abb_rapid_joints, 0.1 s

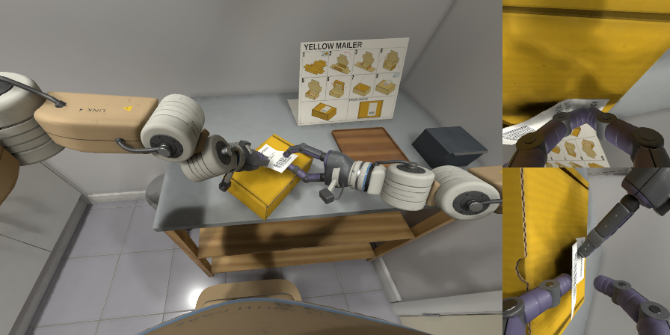R joints 85 62 -123 133 17 -22 69, 411 -129 932, 61 71 -34, 25 24 94, 20, tips 0 -21 146, 0 15 146. L joints 92 6 -98 104 -53 -43 46, 456 -57 904, 59 -45 -67, 63 78 4, 0, tips 0 6 145, 0 -4 146. Torso joints 442. Base. Head -5 52. Camera 101 -7 1305, 62 -5 -79, -8 -100 0
T_ROB_R: MoveAbsJ [85.4,62.2,-122.6,133.1,16.7,-22.5,69.0], vmax, fine, tool0;
T_ROB_R: g_MoveTo 19.7;
T_ROB_R: Set_thumb [0.0,-21.4,145.8];
T_ROB_R: Set_index [0.0,14.9,146.4];
T_ROB_L: MoveAbsJ [91.9,5.9,-97.6,104.1,-53.2,-42.7,46.0], vmax, fine, tool0;
T_ROB_L: g_MoveTo 0.0;
T_ROB_L: Set_thumb [0.0,5.6,144.7];
T_ROB_L: Set_index [0.0,-4.0,145.7];
Set_torso [442.1];
Set_base [0.0,0.0,0.0];
Set_head [-4.5,51.6];

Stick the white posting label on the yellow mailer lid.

T_ROB_R: MoveAbsJ [85.5,67.1,-123.3,135.7,16.1,-20.4,67.0], vmax, fine, tool0;
T_ROB_R: g_MoveTo 19.6;
T_ROB_R: Set_thumb [0.0,-21.1,145.9];
T_ROB_R: Set_index [0.0,15.4,146.3];
T_ROB_L: MoveAbsJ [91.6,5.8,-97.8,103.7,-53.0,-42.3,45.7], vmax, fine, tool0;
T_ROB_L: Set_thumb [0.0,-20.1,129.2];
T_ROB_L: Set_index [0.0,32.9,119.3];
Set_base [0.0,0.1,0.0];
